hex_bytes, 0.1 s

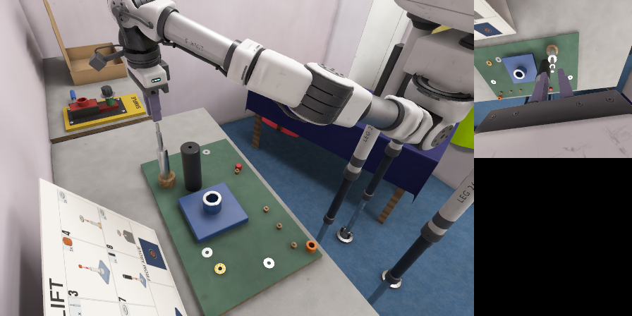R -177 354 541, 0 100 1, -56 -1 83, 20. Base. Camera 606, 3 67 74, 100 -4 0

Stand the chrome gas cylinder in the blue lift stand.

8077FC8A3800800800D0C800800800
